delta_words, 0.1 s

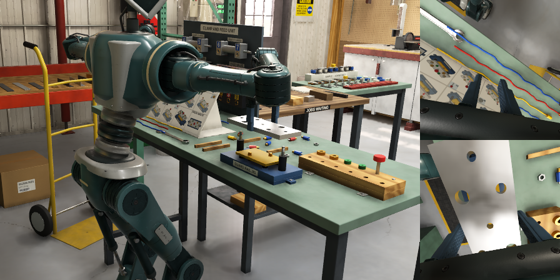R 177 361 1435, 1 100 -1, 80 0 60, 92. L -254 326 1940, 0 100 0, -84 0 54, 31. Base. Camera 506, 1 28 96, 100 -3 0

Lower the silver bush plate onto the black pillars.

R up 3 away 2 tipaway 0 close 10 L down 1 away 1 tipaway 0 B496498490
